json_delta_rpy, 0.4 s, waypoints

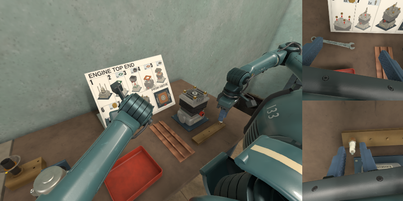R 306 -155 69, 1 0 -100, -18 98 0, 28. L 432 267 183, 69 -13 -71, -18 -98 1, 110. Base. Camera 70 389 525, 69 -43 -58, -54 -84 -2

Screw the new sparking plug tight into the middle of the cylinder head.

{"right": {"position": {"x": 0.2, "y": -0.2, "z": -22.8}, "rotation": {"roll": 0.1, "pitch": 0.1, "yaw": 19.0}}, "left": {"position": {"x": 0.1, "y": -0.1, "z": 0.0}}}
